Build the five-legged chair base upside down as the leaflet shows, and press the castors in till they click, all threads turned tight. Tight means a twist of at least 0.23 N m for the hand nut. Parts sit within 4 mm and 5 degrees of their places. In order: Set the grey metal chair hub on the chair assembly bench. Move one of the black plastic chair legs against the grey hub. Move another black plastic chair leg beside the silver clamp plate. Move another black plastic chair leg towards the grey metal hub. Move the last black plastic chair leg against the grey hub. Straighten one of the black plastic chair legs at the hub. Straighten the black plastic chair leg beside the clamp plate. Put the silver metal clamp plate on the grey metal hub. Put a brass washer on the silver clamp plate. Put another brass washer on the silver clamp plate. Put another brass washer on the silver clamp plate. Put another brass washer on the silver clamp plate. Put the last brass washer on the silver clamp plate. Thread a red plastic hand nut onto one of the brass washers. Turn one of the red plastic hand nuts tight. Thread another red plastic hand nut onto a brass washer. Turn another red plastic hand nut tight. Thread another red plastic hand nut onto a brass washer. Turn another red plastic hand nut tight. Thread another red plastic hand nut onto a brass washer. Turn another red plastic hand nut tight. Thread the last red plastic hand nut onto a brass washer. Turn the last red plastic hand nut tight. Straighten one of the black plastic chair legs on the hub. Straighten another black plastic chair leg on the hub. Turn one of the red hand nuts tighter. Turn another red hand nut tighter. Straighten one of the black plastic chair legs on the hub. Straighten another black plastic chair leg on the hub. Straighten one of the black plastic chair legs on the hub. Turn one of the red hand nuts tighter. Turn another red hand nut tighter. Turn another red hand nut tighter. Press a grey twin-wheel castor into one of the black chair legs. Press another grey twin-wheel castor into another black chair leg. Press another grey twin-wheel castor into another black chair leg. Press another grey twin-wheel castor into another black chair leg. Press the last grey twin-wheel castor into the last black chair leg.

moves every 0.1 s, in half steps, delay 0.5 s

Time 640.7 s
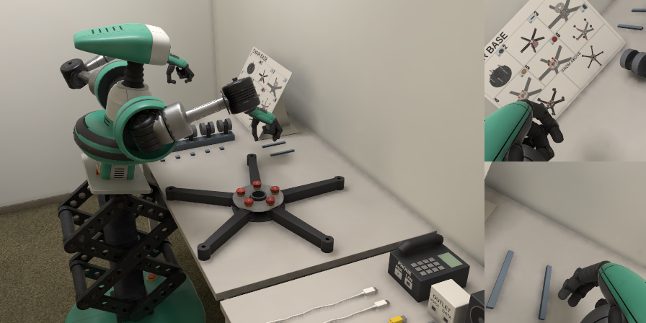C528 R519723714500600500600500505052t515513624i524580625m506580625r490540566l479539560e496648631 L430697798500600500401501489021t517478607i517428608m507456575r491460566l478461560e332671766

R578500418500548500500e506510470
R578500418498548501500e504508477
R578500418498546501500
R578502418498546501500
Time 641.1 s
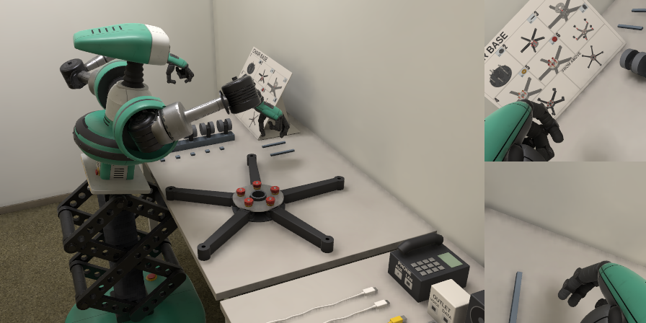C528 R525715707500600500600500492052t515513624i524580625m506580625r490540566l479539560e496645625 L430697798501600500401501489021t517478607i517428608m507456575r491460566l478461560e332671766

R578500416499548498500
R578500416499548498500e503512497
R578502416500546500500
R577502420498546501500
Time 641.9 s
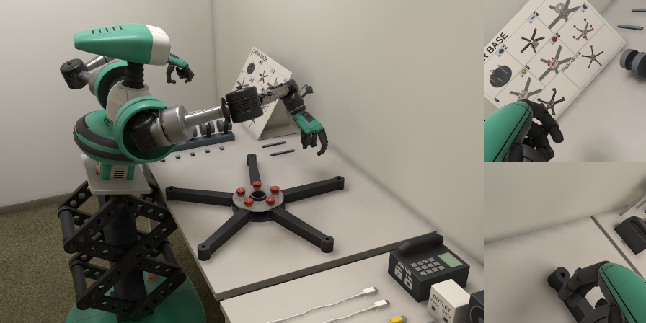C528 R559714669500600500568500427052t515513624i524580625m506580625r490540566l479539560e498650616 L430697798501600500401501489021t517478607i517428608m507456575r491460566l478461560e332671766

R509526490
hold
hold
hold
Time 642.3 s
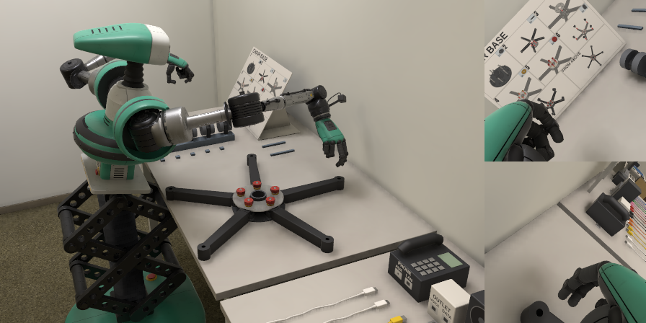C528 R573716655500600500545500411052t515513624i524580625m506580625r490540566l479539560e500656621 L430697798501600500401501489021t517478607i517428608m507456575r491460566l478461560e332671766

R500500500
hold
R499510503
R498530505501500502500
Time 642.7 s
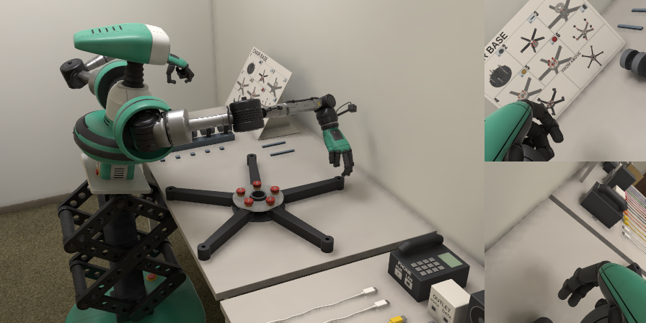C528 R578722649500600500535500406052t515513624i524580625m506580625r490540566l479539560e500661623 L430697798500600500401501489021t517478607i517428608m507456575r491460566l478461560e332671766

R498544507
R498546505
R499542503e500514513
R498538501e500514513
R500528500500500500500e499516509
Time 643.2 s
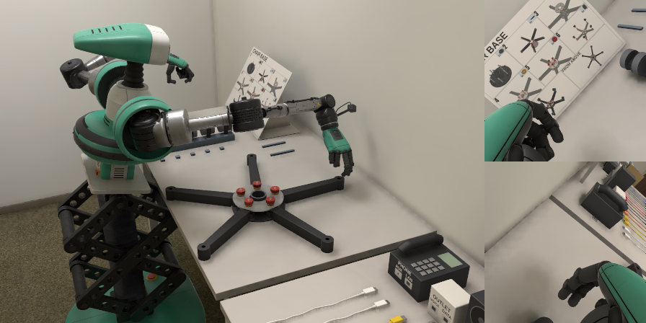C528 R578722650501600500536500407052t515513624i524580625m506580625r490540566l479539560e500661623 L430697798501600500401501489021t517478607i517428608m507456575r491460566l478461560e332671766

R499514498
hold
hold
hold
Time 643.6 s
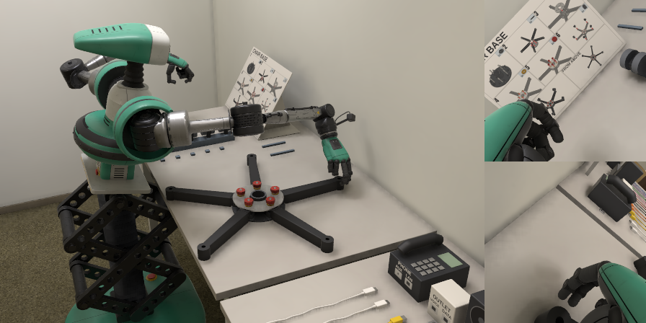C528 R577731651500600500536500407052t515513624i524580625m506580625r490540566l479539560e500666626 L430697798500600500401500489021t517478607i517428608m507456575r491460566l478461560e332671766

hold
Rt500503500i500497500m500498500
Rt500509500i500492500m500492500
Rt500512500i500488500m500488500
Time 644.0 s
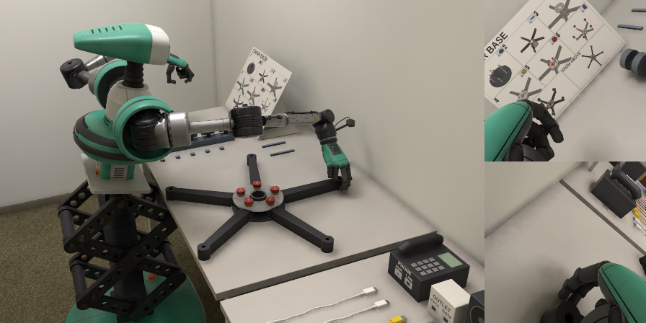C528 R577736651500600500535500407052t515513624i524580625m506580625r490540566l479539560e500668627 L430697798500600500401501489021t517478607i517428608m507456575r491460566l478461560e332671766

Rt500511500i500488500m500488500
Rt500508500i500495500m500495500
Rt499500500
Rt500505499i500497499m500498499r500500499l500500499
Rt501510497i499494498m500496498r500500497l501500498
Rt501514496i499493498m500494498l501500497
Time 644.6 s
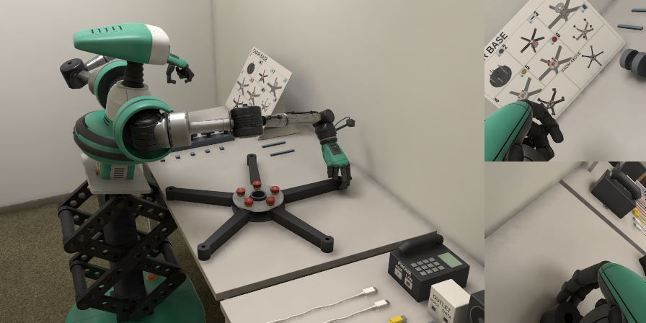C528 R577736651500600500536500407037t515521624i524572626m506572625r490540566l479539560e500668627 L430697798500600500401501489021t517478607i517428608m507456575r491460566l478461560e332671766

Rt501513497r500500497
Rt501513497i499493498m500494498r500500497l501500497
Rr500500497
Rr500500497l500501498
Ri499493499r500500497l500500498
hold
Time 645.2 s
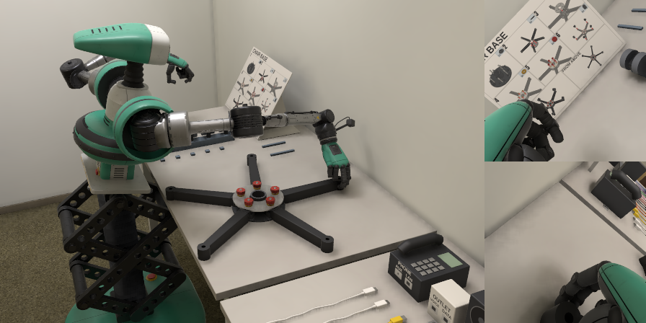C528 R577736651500600500536500407029t515524624i524567625m506567625r490540564l479539558e500668627 L430697798500600500401501489021t517478607i517428608m507456575r491460566l478461560e332671766

Rr500501498l500501498
hold
hold
Rr499501499l500501499
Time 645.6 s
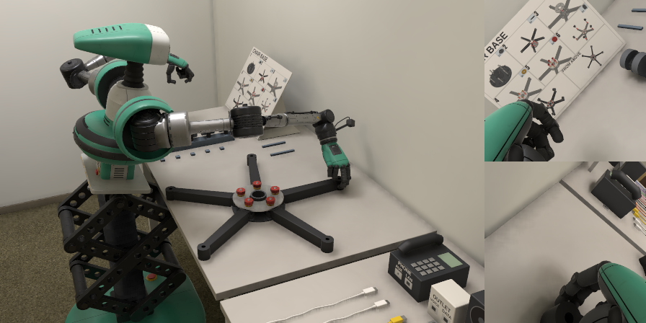C528 R577736651500600500536500407029t516524624i524567625m506567625r490540560l479539554e500668627 L430697798500600500401501489021t517478607i517428608m507456575r491460566l478461560e332671766

hold
R498498501
Rr500501499l500501499
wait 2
R500498496
R503498490
R503498490
hold
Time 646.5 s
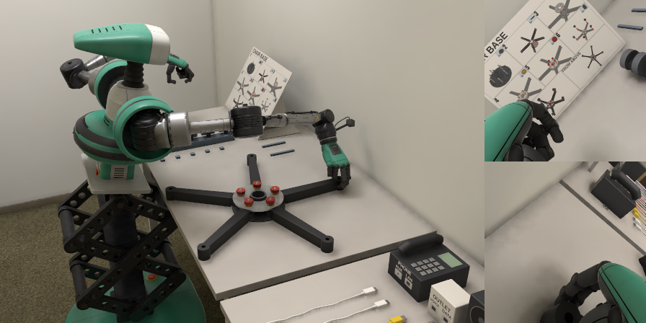C528 R577736651500600500536500407029t516524624i524567626m506567625r490542556l478542551e500668627 L430697798500600500401501489021t517478607i517428608m507456575r491460566l478461560e332671766

hold
hold
R501498497
R500498496
hold
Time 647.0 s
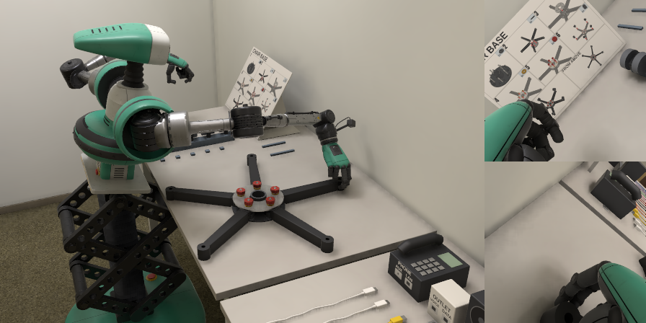C528 R578736650500600500536500407029t516523624i524567626m506567625r490542556l478542551e500668626 L430697798500600500401501489021t517478607i517428608m507456575r491460566l478461560e332671766

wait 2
Rt500507499i500497499m500498499
Rt500499500i500499500m500499500
Ri500501500m500501500
Rt500499500i500502500m500502500
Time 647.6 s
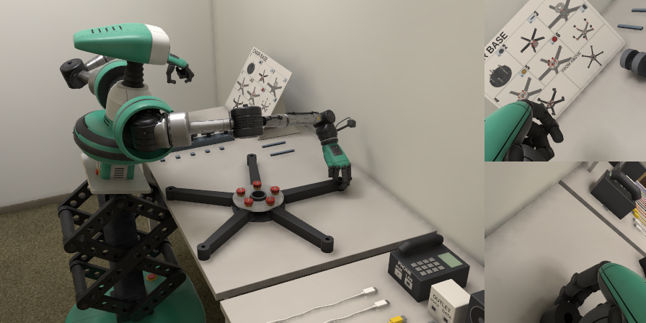C528 R578736649500600500535500406029t516523625i524567626m506567625r490542556l478542551e500668626 L430697798500600500401501489021t517478607i517428608m507456575r491460566l478461560e332671766

Rt500499500i500503500m500503500
Rt500498500i500503500m500503500
Rt499492500i500510500m500509500r500500503l500498503
Rt499491500i500511500m500510501r500499504
R500500500t499495500i500508500r500498507l501498506
Rm500504500l501500504
Rr500500504l501500502
Rr500500502l500500502
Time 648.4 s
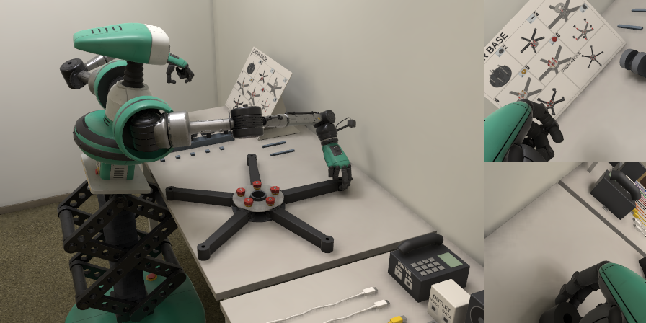C528 R578735649500600500535500406035t516520625i524570626m506570625r490542556l478542551e500668626 L430697798500600500401501489021t517478607i517428608m507456575r491460566l478461560e332671766

Rr500500502
Rl500500502
hold
hold
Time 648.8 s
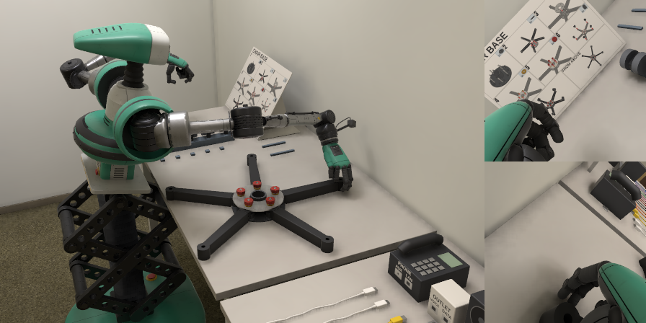C528 R578736649500600500535500407053t515513625i524580626m506580626r490540563l479540556e500668626 L430697798500600500401501489021t517478607i517428608m507456575r491460566l478461560e332671766

R500490500l501499501
R500474500
R500458500
R499448498
R499448498
R500456500
R500472500
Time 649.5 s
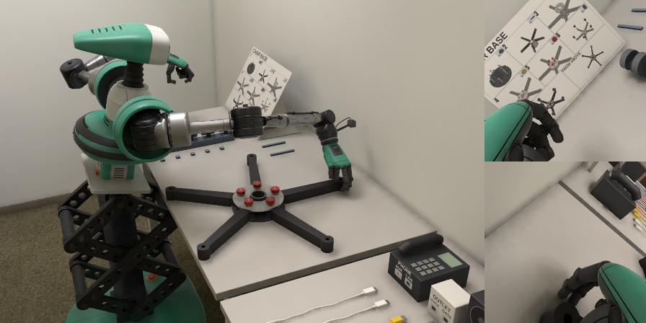C528 R578735649500600500536500407053t515513625i524581626m506580625r490540566l479539559e500668626 L430697798500600500401501489021t517478607i517428608m507456575r491460566l478461560e332671766

R500486500
hold
R500500500
hold
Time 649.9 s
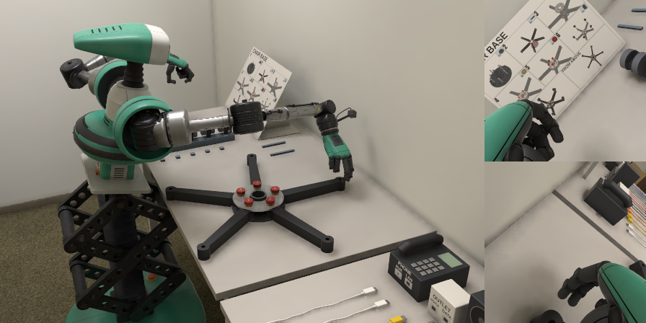C528 R578727649500600500536500407053t515513625i524581626m506580625r490540566l479539560e500663624 L430697798501600500401501489021t517478607i517428608m507456575r491460566l478461560e332671766

Lt500500501i500499502
Lt501505508i500492510m499500511
Lt502517516i501479517m498487534
Lt499527515i504473513m499456547
Lt499526507i507477504m501443535
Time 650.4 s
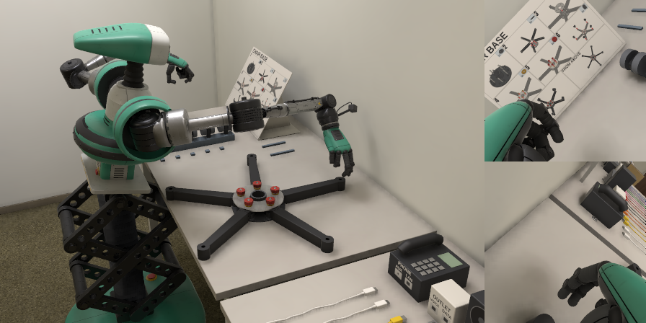C528 R578722649500600500535500406053t515513625i524581626m506580625r490540566l479539560e500661623 L430697798500600500401501489021t517478607i517428608m507456575r491460566l478461560e332671766

Lt498515500i506489499m502455514
Lt498508499i503496499m501477501
hold
hold
hold
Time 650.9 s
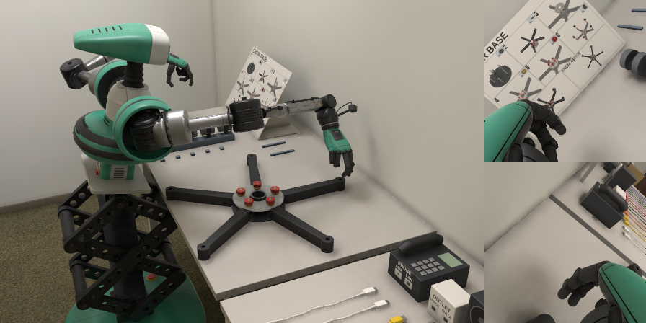C528 R578722649500600500535500406053t515513625i524581626m506580625r490540566l479539560e500661623 L430697798500600500401501489057t518495623i518406625m505441612r491460566l478461560e332671766

R485490482500486500500e500470449
R465482464499470498500
R448474445499458498500
R439470437500452500500
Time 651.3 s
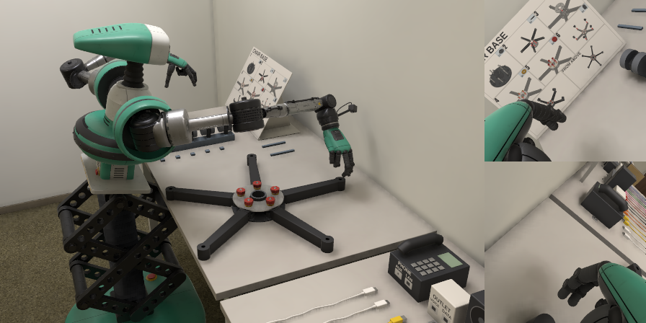C528 R578722649500600500535500406053t515513625i524581626m506580625r490540566l479539560e500661623 L430697798500600500401501489096t515512623i524394624m506395626r491460566l478461560e332671766

R434468431500444500500e451468350 Le500498500
R428468426500440500500
R423466424500438500500e419522344
R423466419498438501500
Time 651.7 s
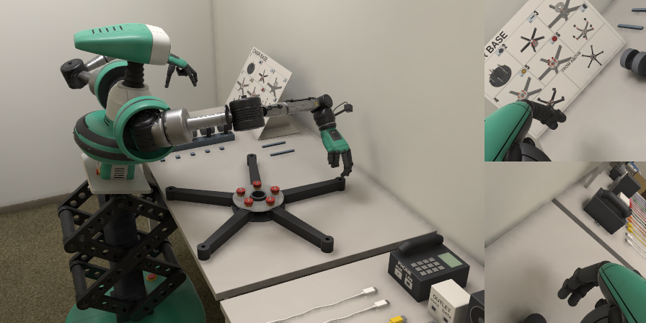C528 R575720645500600499545500411053t515513625i524581626m506580625r490540566l479539560e500656613 L431697798500600500401500489096t515512623i524394624m506394625r491460566l478461560e332671766

R425464417498438501500
R423466419498436501500
R424468421498436501500
R425468419498438501500
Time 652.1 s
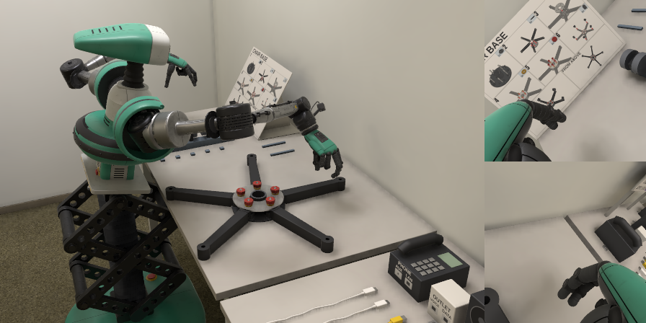C528 R563716633501600499572499430053t515513625i524581626m506580625r490540566l479539560e490649582 L430697798500600500401501489096t515512623i524394624m506394625r491460566l478461560e332671766

R425468417496438501500
R425470417496438501500e395596486
R426472421497440503500
R429472424499440503500
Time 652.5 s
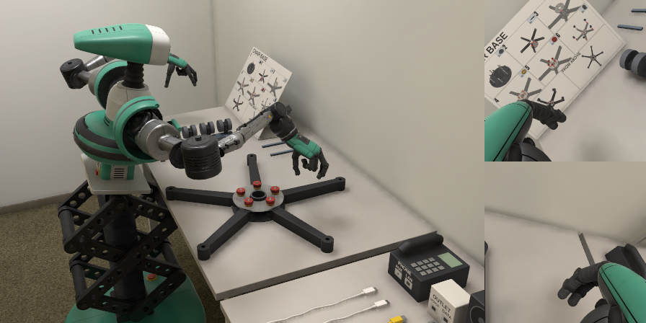C528 R544708615501600500597499475053t515513625i524581626m506580625r490540566l479539560e467663553 L430697798501600500401501489096t515512623i524394624m506394625r491460566l478461560e332671766

R439476433498448505500
R453482447500460504500e475526507
R471488468500476504500
hold
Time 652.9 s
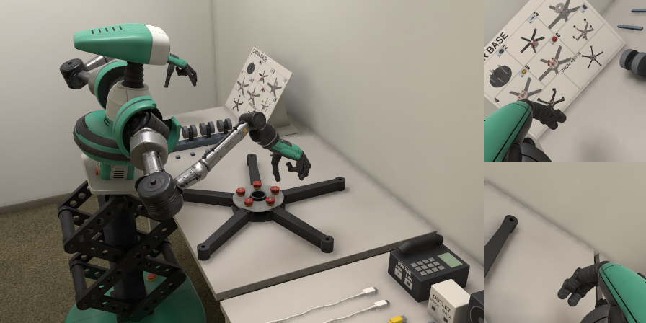C528 R528702599501600500598499521053t515513625i524581626m506580625r490540566l479539560e442684544 L430697798501600500401501489096t515512623i524394624m506394625r491460566l478461560e332671766

R497498497499498503500
hold
hold
hold
